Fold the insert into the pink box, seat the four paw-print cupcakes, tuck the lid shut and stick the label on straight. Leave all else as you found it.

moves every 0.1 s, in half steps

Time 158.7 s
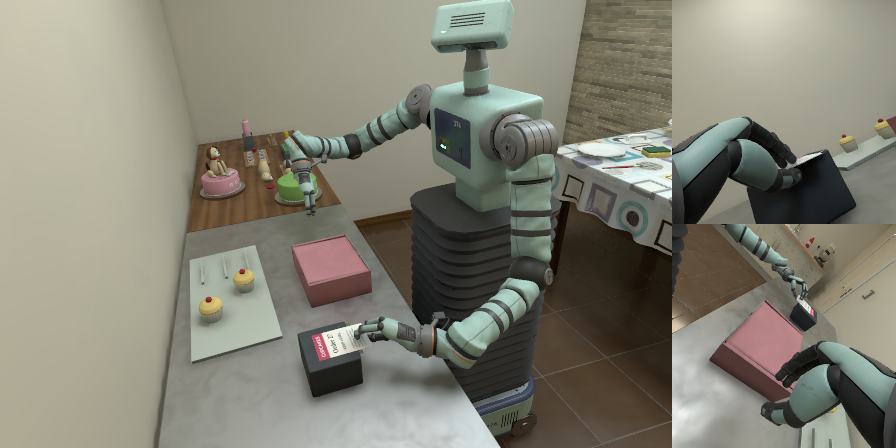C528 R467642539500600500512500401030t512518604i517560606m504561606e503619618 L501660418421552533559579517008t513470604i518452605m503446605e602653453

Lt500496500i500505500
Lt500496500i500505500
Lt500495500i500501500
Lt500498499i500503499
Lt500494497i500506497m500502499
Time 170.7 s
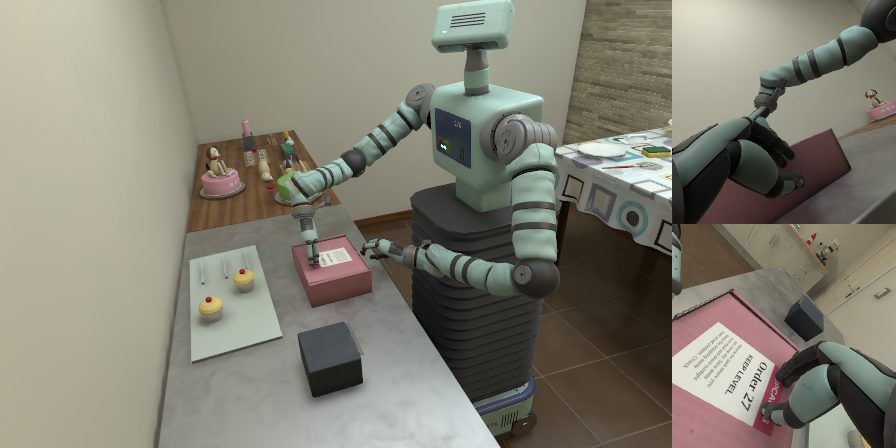C528 R470658495500600499513499401030t513518604i518560605m504560605e502622579 L509667508433555549566575506018t513476605i518445605m503446605e592638429

L498512501
hold
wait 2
R503502505
R509502506
R517500508
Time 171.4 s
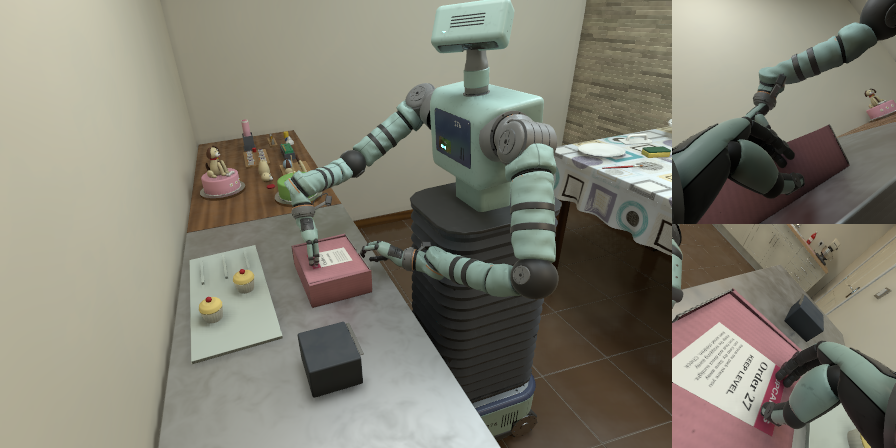C528 R470658495500600499513499401030t513518604i518560605m503561605e502622580 L508668508433556549566574506018t513476605i518445605m503446605e592638430

R528500511
R538500513
R541500516m500501501
R539500516
R539500516m500500501
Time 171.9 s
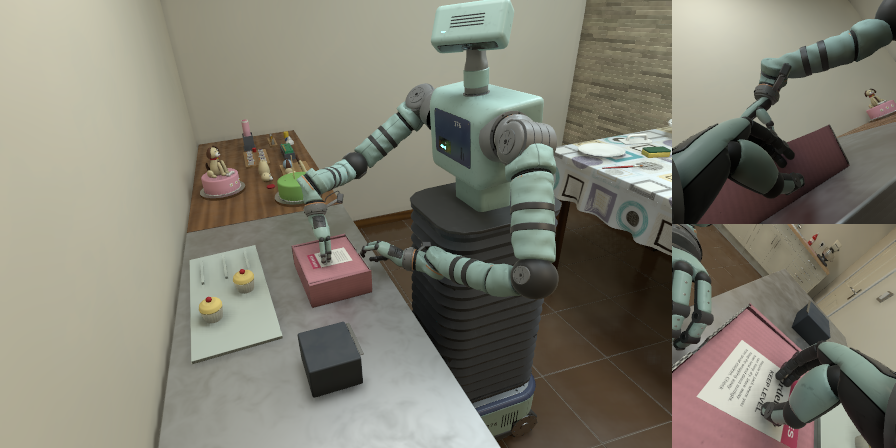C528 R479658498499600499513500401031t513518604i518560605m503562606e504626586 L508668508433556549566575506018t513476605i518445605m503446605e592638430

R541500516m500499501
R541500516
R542500514
R540500514
R534500512
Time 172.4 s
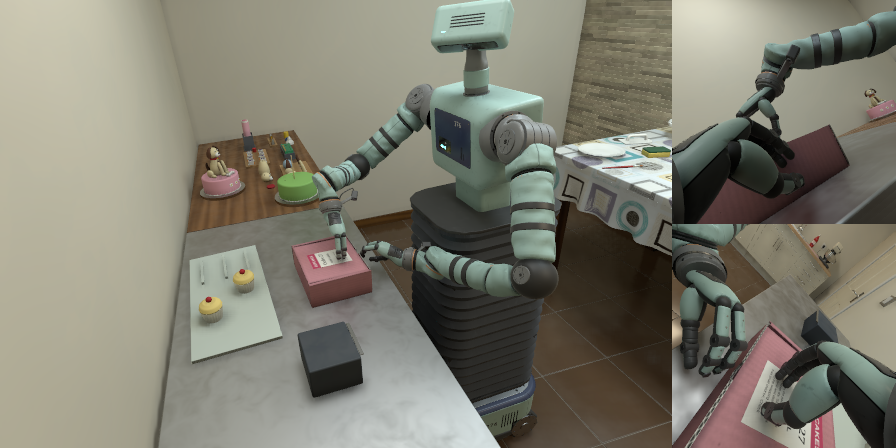C528 R490658501499600500513500401030t513518604i518560605m503561606e506630592 L508668508433556549566575506018t513476605i518445605m503446605e592638430

R524500510m500500499
R515500508
hold
Rm501500500
hold
hold
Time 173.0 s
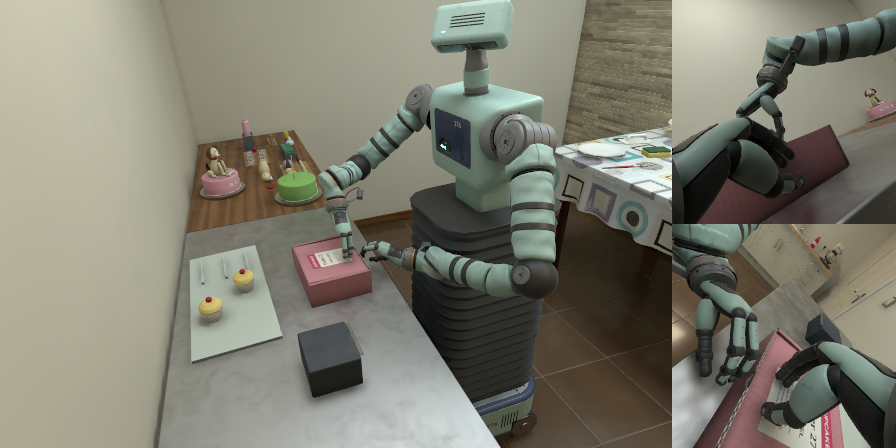C528 R493659503500600500513500401030t513518604i518560605m504561605e507631594 L508668508433556549566574506018t513476605i518445605m503446605e592638430

R501486502t500494500i500506500m500506500 Lt500504500i500495500m500495500
R501474502t500489500i500511500m500514500 L502496500t500510500i500490500m500490500
R500458510t500489500i500511500m500512500 L508492494t500515500i500485500m500485500
R494448523m500507500 L516484485t500515500i500486500m500486500
R488452551 L526470467
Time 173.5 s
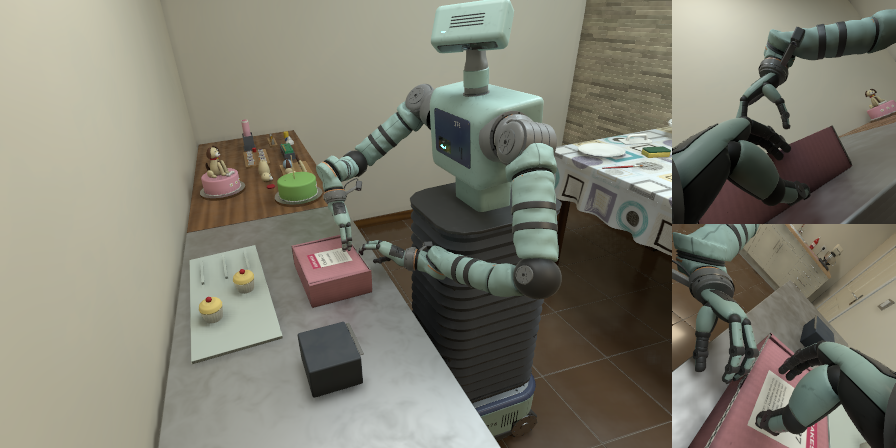C528 R492652504500600500513500401051t513508604i518571605m504573605e504627596 L509667506433556549566574506041t513487605i518433606m503433605e594637428

R480460573 L535460449
R474466590e499484572 L535450432
R473472596 L529444421
R475478587 L525446420
R479482571 L522450425
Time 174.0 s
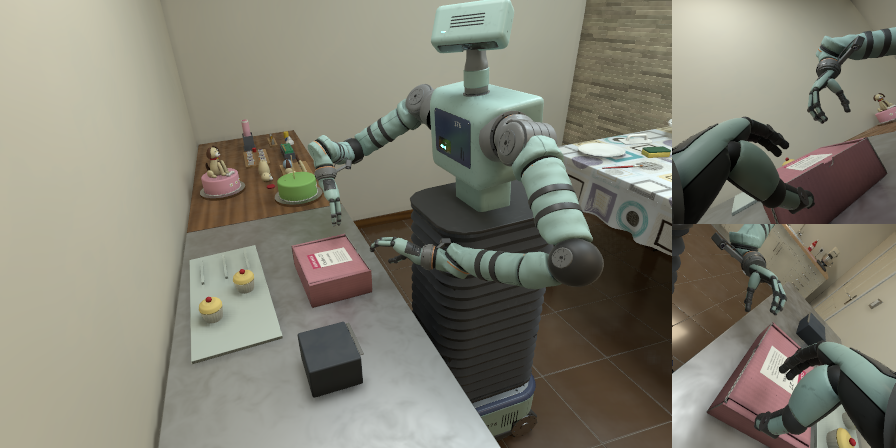C528 R485643527500600499513500401055t513506604i518572605m504574605e503622615 L518654487433556549567574506055t512495605i518427605m503427605e604617413

R485488546 L516460442
R495494521 L509474461
R500496508 L505486481
hold
hold
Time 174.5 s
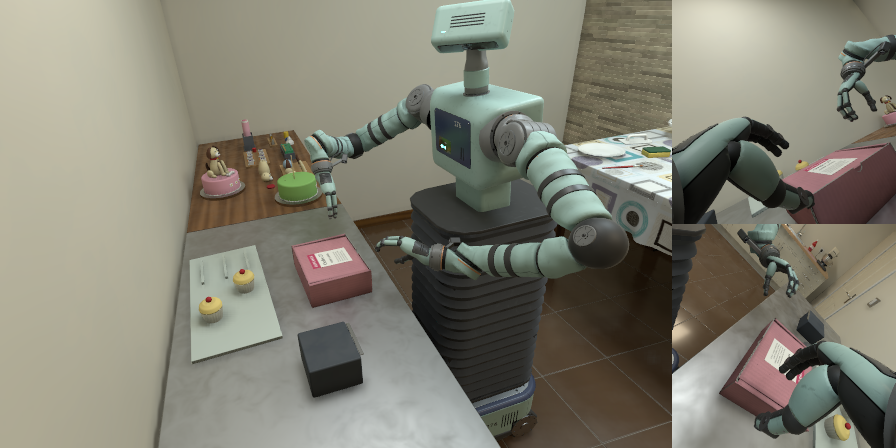C528 R483641534500600500513500401055t513506604i518572605m504574605e504620620 L520648477433556549567574506055t512495605i518427605m503427605e607606409

hold
hold
hold
L501498502
hold
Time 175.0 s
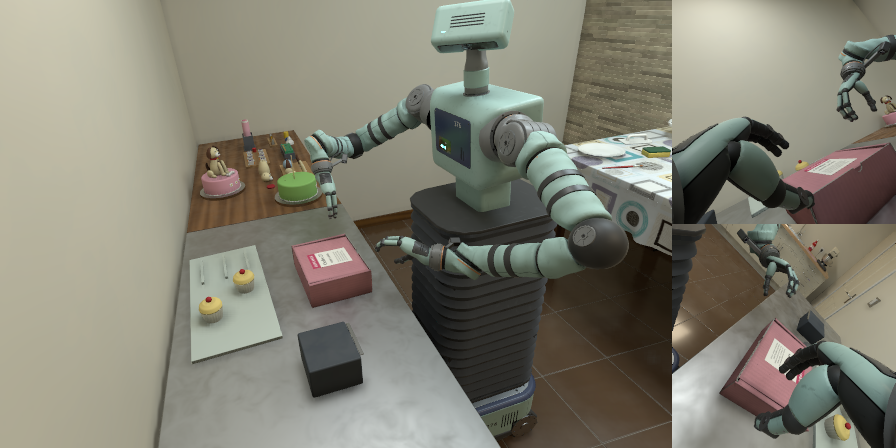C528 R483641534500600500513500401055t513506604i518572605m504574605e504620620 L520648477433556549566574506055t512495605i518427605m503427605e607606409

L501498502
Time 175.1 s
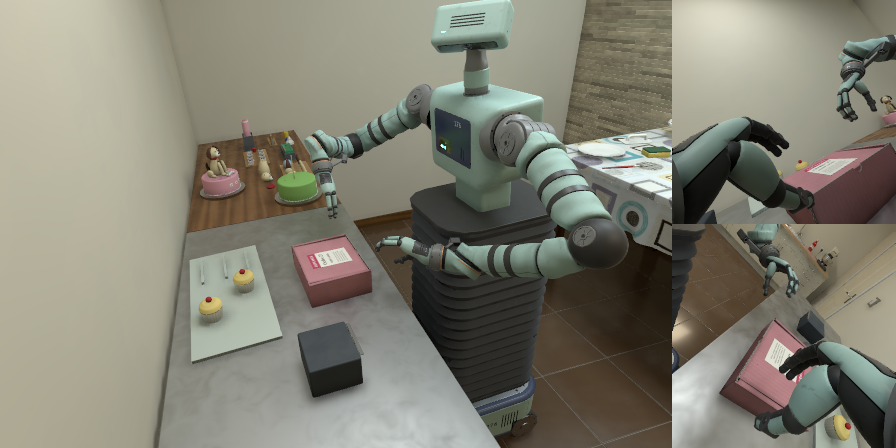C528 R483641534500600500513500401055t513506604i518572605m504574605e504620620 L520648477433556549566574506055t512495605i518427605m503427605e607607409

hold
hold
hold
hold
hold
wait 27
done
